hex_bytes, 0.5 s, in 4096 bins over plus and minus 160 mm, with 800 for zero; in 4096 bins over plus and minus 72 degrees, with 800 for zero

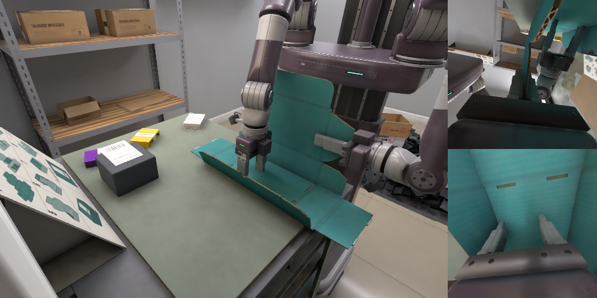R 82 423 580, 0 100 0, 70 0 72, 67. L 248 303 558, -65 8 75, -75 1 -66, 7. Base. Camera 449, 0 51 86, 100 -1 0

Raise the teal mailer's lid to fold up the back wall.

7FD7FB8038008008004807DB83F7F7800800800FFF800800800
